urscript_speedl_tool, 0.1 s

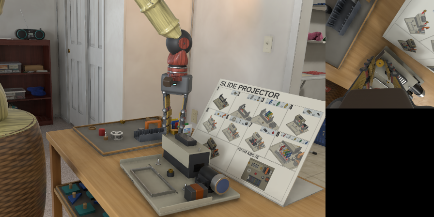R 52 317 1003, 0 100 -1, 94 0 -34, 31. Base. Camera 435, 1 24 97, 100 -5 0

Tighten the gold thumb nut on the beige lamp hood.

speedl(in_tool([0.004, 0.000, -0.004, 0.01, 0.00, -0.95]), a=5)
rq_move(255)
set_base([0.000, 0.000, 0.00])
